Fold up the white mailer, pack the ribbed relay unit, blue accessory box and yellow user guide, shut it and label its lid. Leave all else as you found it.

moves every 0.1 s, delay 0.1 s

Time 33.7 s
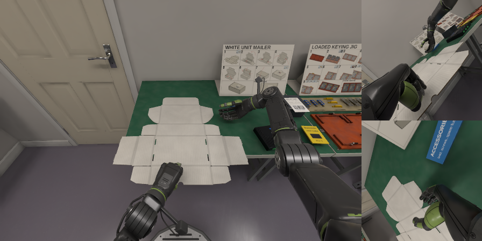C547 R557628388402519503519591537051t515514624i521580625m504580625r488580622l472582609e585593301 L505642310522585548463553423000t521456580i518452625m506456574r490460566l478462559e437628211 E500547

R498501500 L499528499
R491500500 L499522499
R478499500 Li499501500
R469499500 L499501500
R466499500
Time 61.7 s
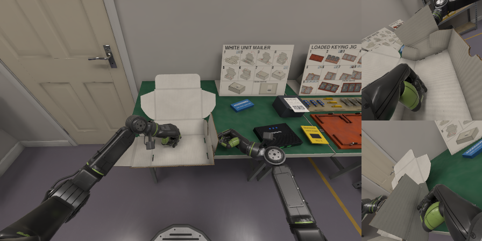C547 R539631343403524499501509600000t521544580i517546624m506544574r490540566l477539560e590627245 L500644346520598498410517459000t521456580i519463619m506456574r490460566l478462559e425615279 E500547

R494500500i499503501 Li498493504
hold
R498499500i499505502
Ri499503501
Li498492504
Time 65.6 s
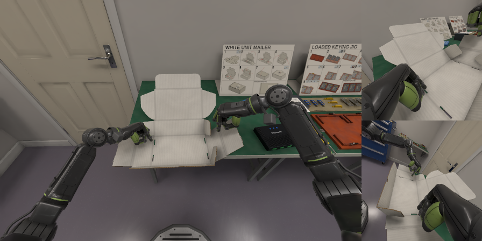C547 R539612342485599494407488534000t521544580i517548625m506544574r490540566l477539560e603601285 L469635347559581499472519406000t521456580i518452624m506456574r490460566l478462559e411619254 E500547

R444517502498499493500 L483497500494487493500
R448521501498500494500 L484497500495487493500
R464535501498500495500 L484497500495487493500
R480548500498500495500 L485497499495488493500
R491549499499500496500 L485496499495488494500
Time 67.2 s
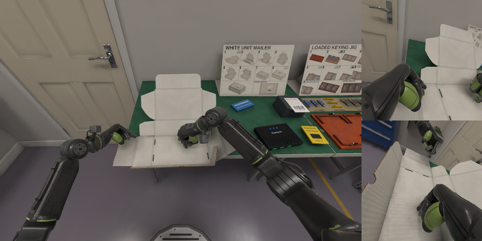C547 R512645344500599489405504532000t521544580i518544623m506544574r490540566l477539560e584609289 L453633349575564517521500402000t521456580i518452624m506456574r490460566l478462559e412622244 E500547

hold
L501499500
Ri498509503
Ri498510503
L493501511500502499500
Ri498511503 L479504531501505496500
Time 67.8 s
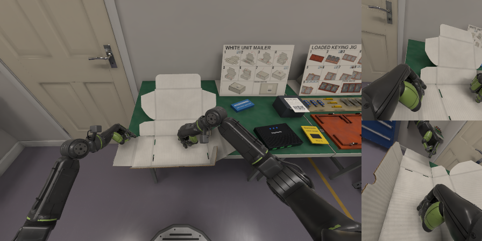C547 R512645344500599489405503532000t521544580i518545624m506544574r490540566l477539560e584609290 L452633351576564516520500402000t521456580i518452624m506456574r490460566l478462559e412621246 E500547

Ri498511503 L479508547501505497500
Ri498511503 L493512554500500501500
Ri498511503 L514514543499498505500
L530512523499498507500
L533505503499499506500
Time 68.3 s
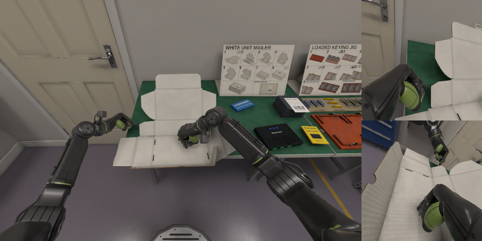C547 R512645344500599489405504532000t521544580i518545624m506544574r490540566l477539560e584609289 L454640372574566513517500402000t521456580i518452624m506456574r490460566l478462559e417618266 E500547

Ri498512504 L524494489500500503500
Ri498513504 L514486478500502499500
Ri498514504 L509482470501503494500
Ri498512503 L513483467501504493500
Ri498513504 L523485470501505494500
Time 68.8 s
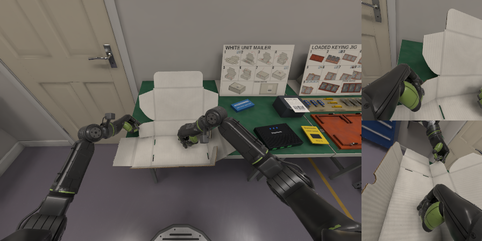C547 R512645344500599489405504532000t521544580i518546624m506544574r490540566l477539560e584609289 L461633360577563511514500401000t521456580i517451625m506456574r490460566l478462559e416621257 E500547

Ri498512503 L533489480500505496500i500501500
Ri497514504 L539494493500505499500e517507506
L540501505500504500500i500502499
Ri497513504 L539510513500501500500
Ri497514504 L528512513500498500500
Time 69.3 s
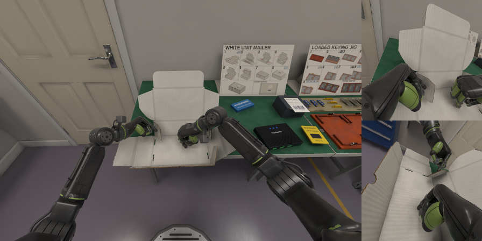C547 R512644344500599489405504532000t521544580i517547624m506544574r490540566l477539560e584609290 L480632358580560506507500400000t521456580i518454624m506456574r490460566l478462559e424624260 E500547

L513507507
Ri498513504 Li499498501
hold
hold
Ri498511503
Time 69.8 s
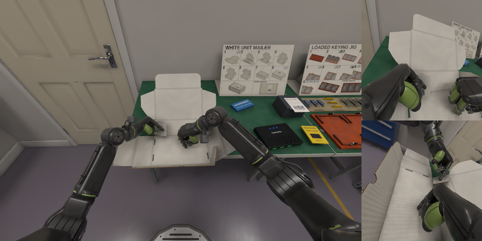C547 R512644344500599489405503532000t521544580i518546624m506544574r490540566l477539560e584609290 L483634360580560507509500400000t521456580i517452624m506456574r490460566l478462559e427625261 E500547

Ri498512503
Ri497514503
Ri497515503
hold
hold
Ri497516503
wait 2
Ri497517504
hold
Ri497518504 L499500501
hold
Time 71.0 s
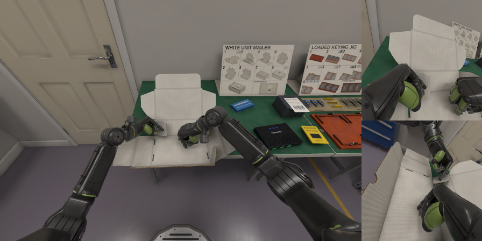C547 R512644344500599489405504532000t521544580i517547624m506544574r490540566l477539560e584609290 L483634360580560507509500400000t521456580i517453624m506456574r490460566l478462559e427625261 E500547

hold
L500500500i499499500
Ri497518504
hold
Li499497501
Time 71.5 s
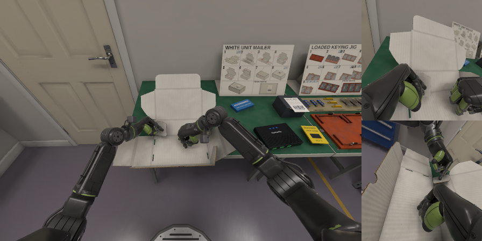C547 R512644344500599489405504532000t521544580i517547624m506544574r490540566l477539560e584609290 L483634360580560508509501400000t521456580i518454624m506456574r490460566l478462559e427625261 E500547

Ri497517504
L490494495500501500500
Ri497516503 L476487488500502500500i499497501
L467489491
Ri497518504 L464496501i499500500
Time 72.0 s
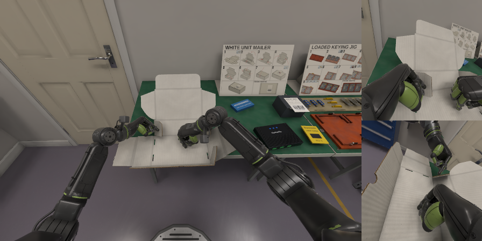C547 R512644344500599489405504532000t521544580i517548623m506544574r490540566l477539560e584609290 L474631357580560506508501400000t521456580i517450625m506456574r490460566l478462559e420623258 E500547

Ri497515504 L465501501499499500500i500502500
Ri497514504 L466503493500497500500
Ri497512504 L469504476500495500500
Ri498511504 L471503459500494500500i500501500
Ri498509504 L476503449500494500500i500500501
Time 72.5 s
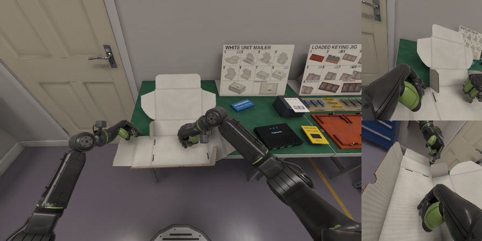C547 R512644344500599489405504532000t521544580i518547623m506544574r490540566l477539560e584609289 L456632348579560512514500401000t521456580i517452624m506456574r490460566l478462559e411621245 E500547

Ri498509503 L481504446500495500500e492496438
Ri498507503 L486505445500496500500e498494437
L490506445500496500500
L498508445499495502500
Ri499505502 L507511445499494504500
